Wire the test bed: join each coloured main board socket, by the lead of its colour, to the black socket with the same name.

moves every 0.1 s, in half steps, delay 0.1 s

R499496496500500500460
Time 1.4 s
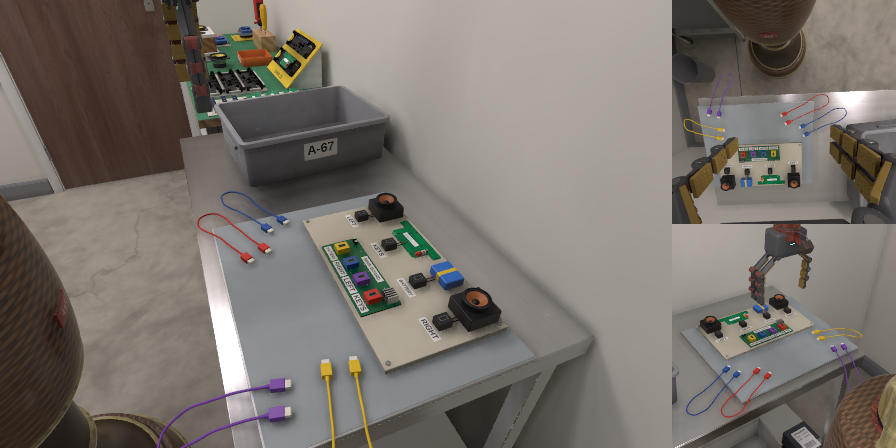C537 R450547389500600501463499593132e374418348

R504510483500500500460
R514530463500500500460
R523550436502502499500
R530562416501504497460
R534568402501508497460
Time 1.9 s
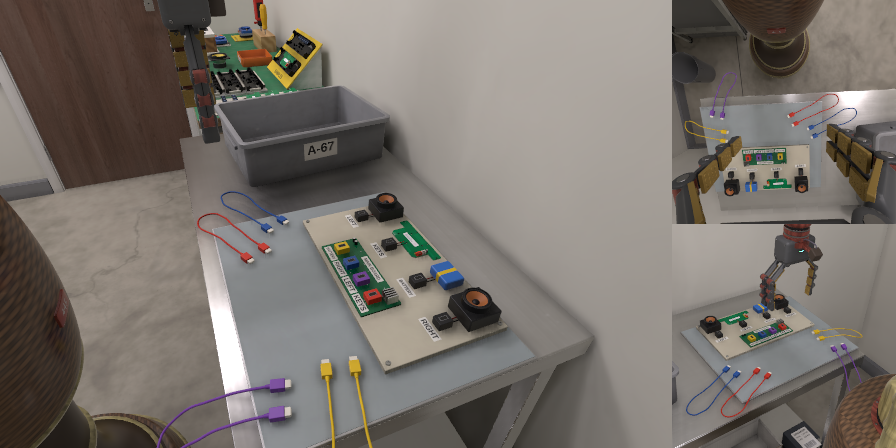C537 R454555380499600502464498593121e378419348

R537570399500512496460
R537574399498512494460
R537574399498514494460
R535576401500514494460
R534580404499516492460
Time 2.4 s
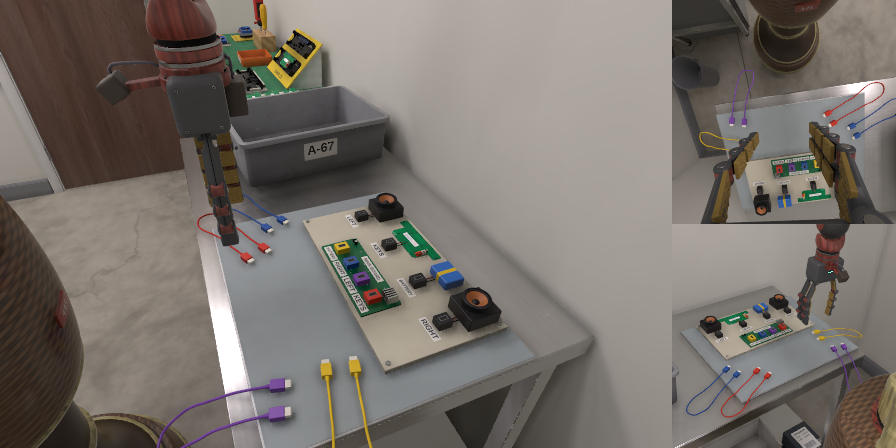C537 R465575353502600502474498597075e393426343

R534586408497516493460
R532592413498514494467
R526594428498510494500
R521592443498508494500
R511582462499504496500
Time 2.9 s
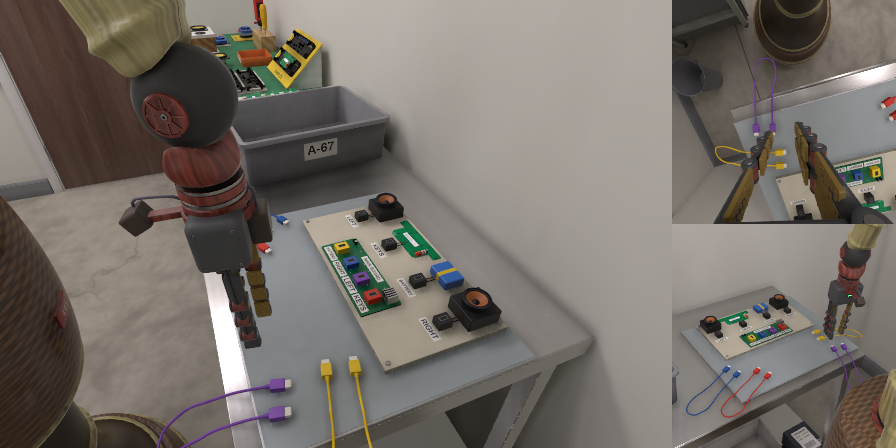C537 R473600331506600502486499599030e414439334

R505568479
R502544493
hold
R498500501
hold
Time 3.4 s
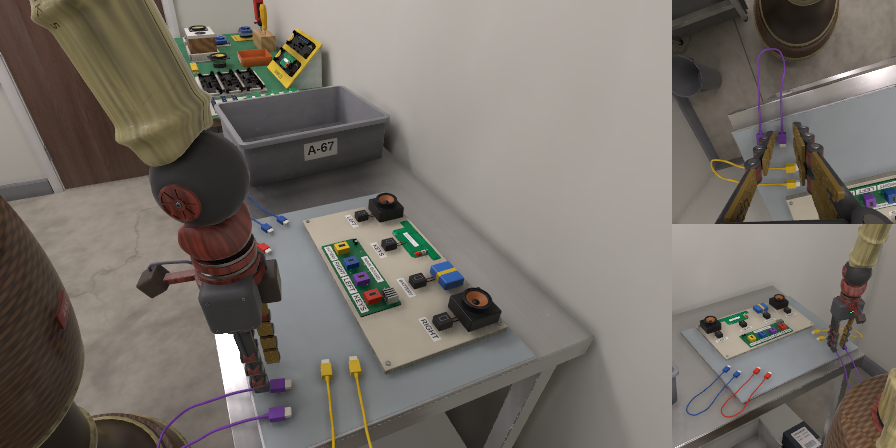C537 R475613327507600501487500599029e425450330

hold
hold
R498496501
R496494501
R496492501
hold
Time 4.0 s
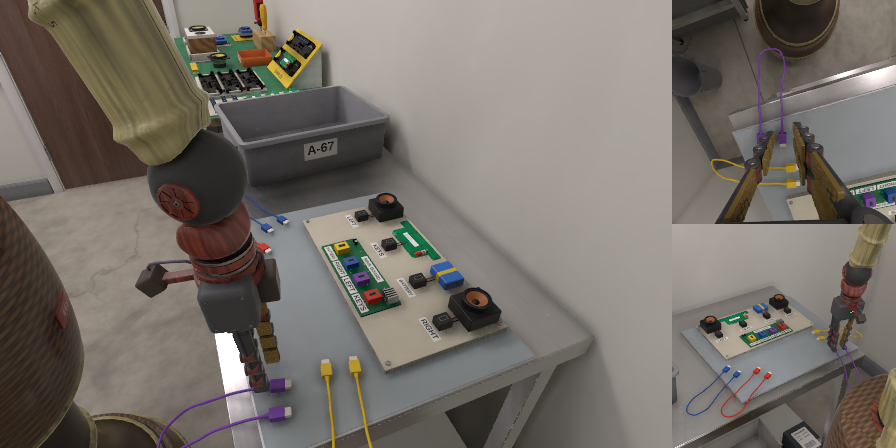C537 R475613327508600501487500599029e424449330

hold
R498500501500500500495
R503510501
R503520501
R502518499500502500500
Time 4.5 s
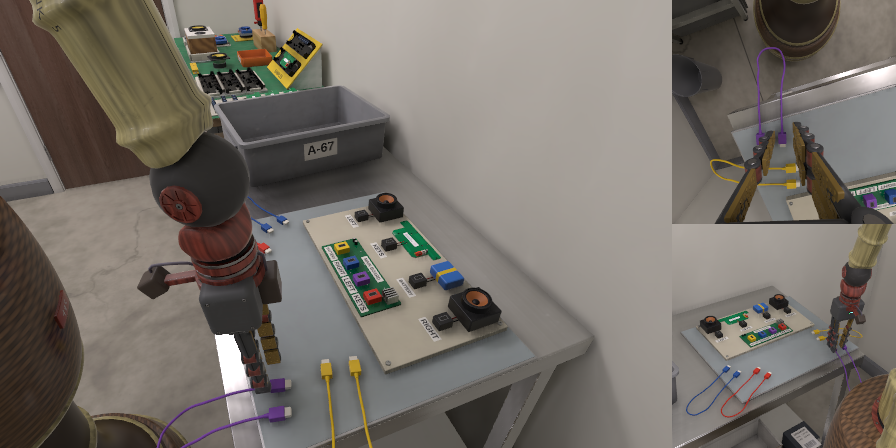C537 R475615327508600501487500599029e425450330

R498510501
R498508501
R496512501500500500476
R498512501
R498510501
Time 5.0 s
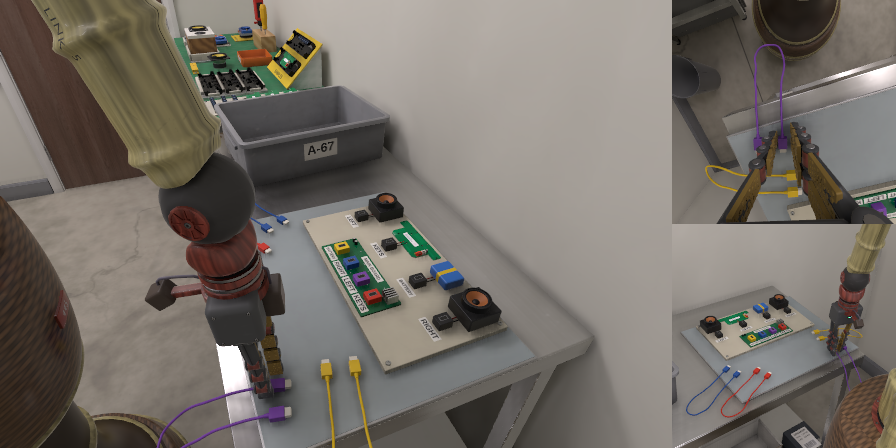C537 R475619327507600501488500599018e428454330

R496506501
hold
hold
R502476510
R510444520501502502500
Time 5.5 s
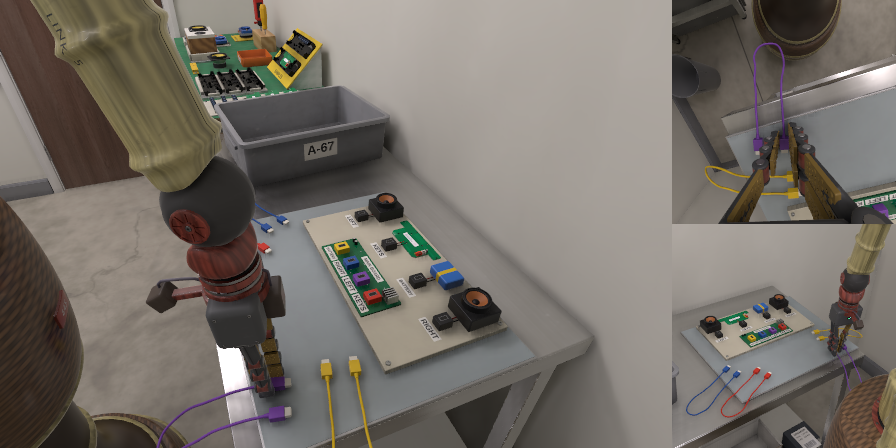C537 R475619327507600501488500599014e429454330

R522418536499512509500
R529412549498524522500
R538426556499536532500
R543442557503542537500
R542458555507546540500
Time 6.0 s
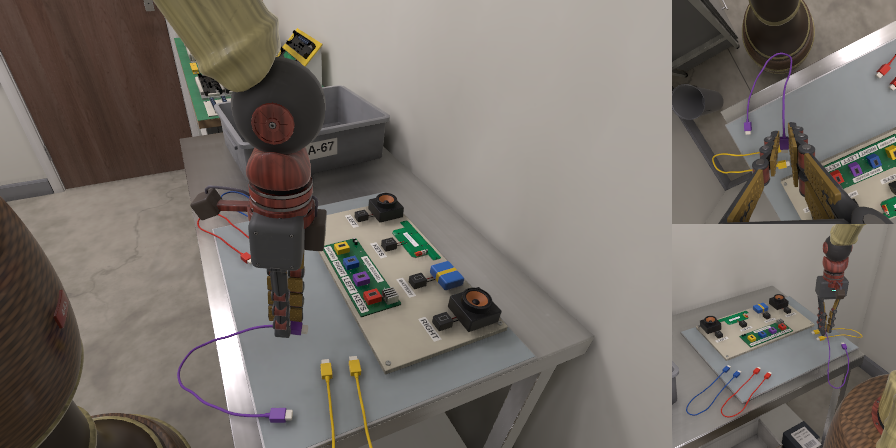C537 R483600338490600501508500600014e426447336

R539466552508548540500
R536476551512548538500
R536482551518548536500
R534488549522548536500
R531494548523548534500
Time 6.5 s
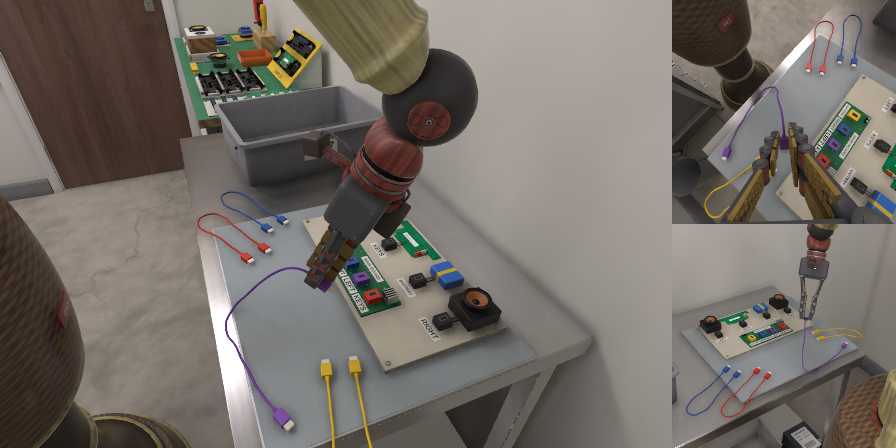C537 R494594353460589522549500587014e441460337

R531500548527550533500
R529504549530550529500
R529510549533550526500
R527516550534548523500
R524524547533546520500
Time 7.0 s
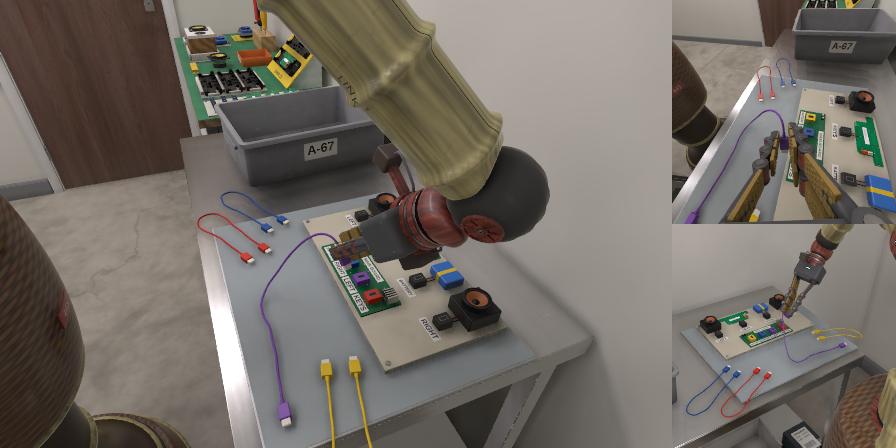C537 R503595365456566561581500558014e453478330

R523534543530540517500
R517542534521526509500
R512546526510512503500
R506530515
hold
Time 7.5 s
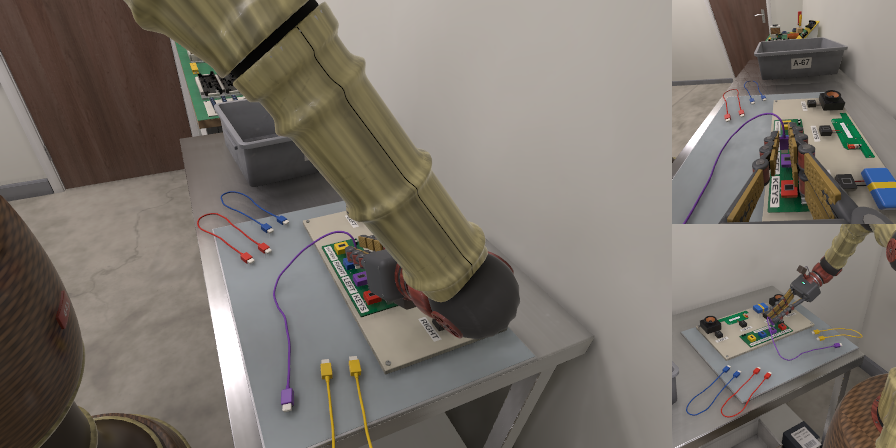C537 R509605374467549581593500538014e458495325

hold
hold
hold
hold
R497498503
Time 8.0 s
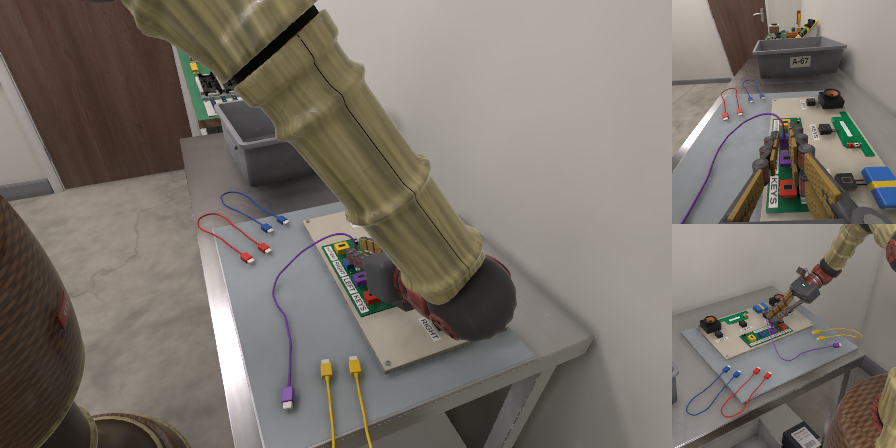C537 R509606374468549581593500537014e458496325

hold
hold
hold
R499504498
R503512497
R502514499
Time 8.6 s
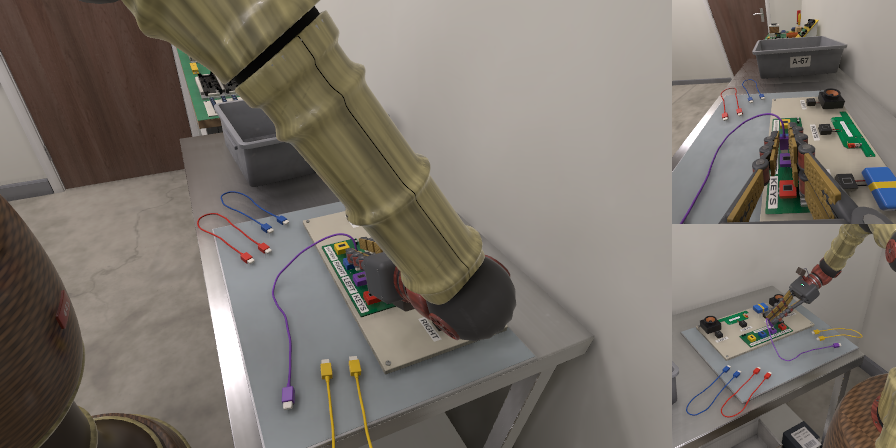C537 R509607374468549581593500537014e459496325

R500510500
R498508501
R496504501
R497504497492500496500
R500504494485500495500
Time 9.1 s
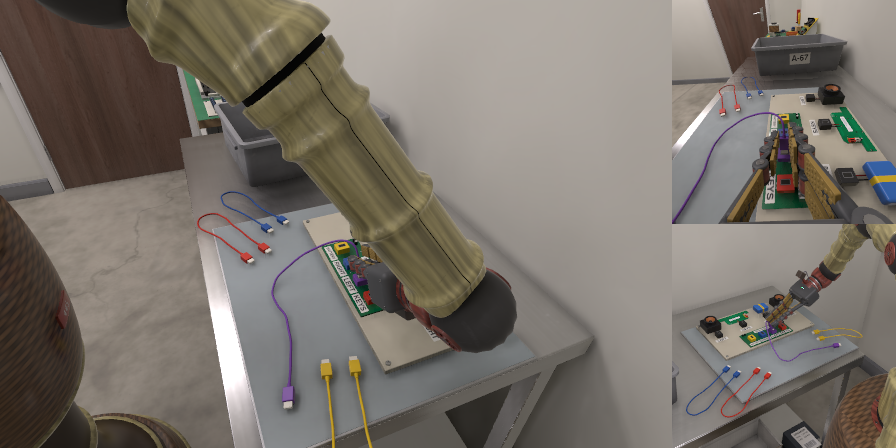C537 R510610374468549581593500537014e459500325

R499504492478500491500
R501506491472500489500
R500508489467500487500
R499512492470500488500
R496514495480500493500
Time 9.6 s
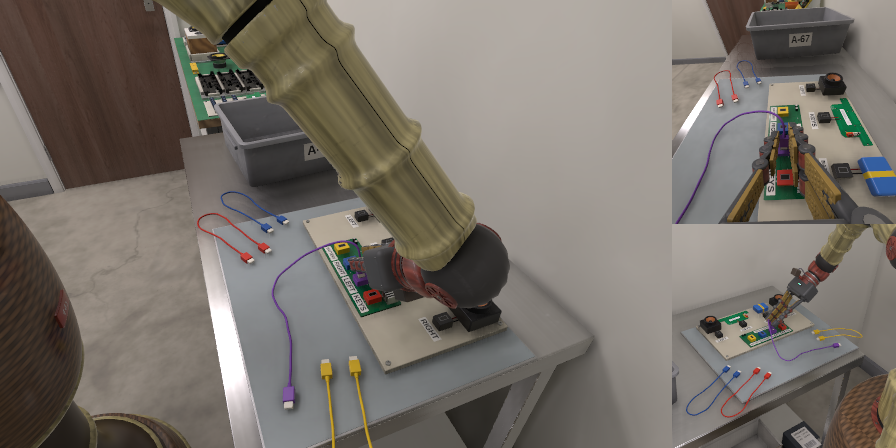C537 R510610373472565571593499537014e456489329

R495518498
R495518498
R495518498496500500500
R493518498
R493518498
